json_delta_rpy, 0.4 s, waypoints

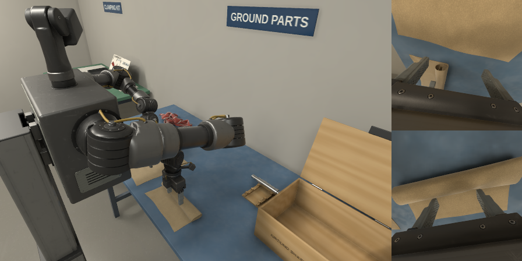R 333 -85 46, 1 0 -100, -1 -100 0, 79. L 398 132 79, 0 -43 -90, 100 -1 0, 110. Base. Camera -59 -743 803, 53 69 -49, 78 -62 -1

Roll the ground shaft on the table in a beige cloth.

{"right": {"position": {"x": 30.0, "y": 0.0, "z": 8.9}, "rotation": {"roll": 0.0, "pitch": 0.1, "yaw": 0.0}}, "left": {"position": {"x": 0.0, "y": 0.1, "z": -0.1}}}
